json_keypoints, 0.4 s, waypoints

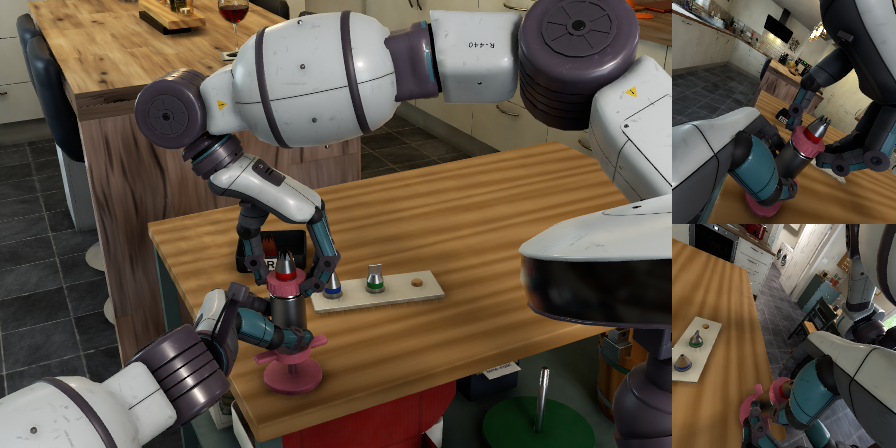R 694 100 161, 1 1 -100, -59 -81 -1, 43, tips 22 24 153, 30 87 155, 6 87 155. L 695 108 85, 22 -86 -47, -97 -25 0, 39, tips 21 -26 153, 30 -84 154, 5 -85 154. Camera -120 368 647, 83 -34 -44, -39 -92 -3
{"right": {"points": [693.2, 99.2, 281.0, 712.8, 125.1, 161.3, 675.9, 74.6, 160.7], "thumb": [22.1, 24.2, 153.4], "index": [30.5, 87.2, 154.6], "middle": [5.6, 87.2, 154.5]}, "left": {"points": [667.9, 210.9, 140.7, 666.4, 100.7, 84.9, 723.2, 115.6, 84.8], "thumb": [21.1, -25.6, 153.2], "index": [29.8, -84.4, 154.5], "middle": [5.3, -85.0, 153.8]}}

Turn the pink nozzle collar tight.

{"right": {"points": [692.4, 98.7, 278.5, 716.5, 102.0, 158.6, 668.8, 97.7, 158.4], "thumb": [21.9, 37.7, 151.1], "index": [29.9, 77.5, 152.7], "middle": [5.8, 83.3, 153.2]}, "left": {"points": [668.6, 210.3, 140.2, 674.3, 101.9, 84.6, 716.5, 113.1, 84.4], "thumb": [23.9, -58.7, 144.1], "index": [29.4, -63.8, 147.8], "middle": [6.5, -74.5, 150.9]}}
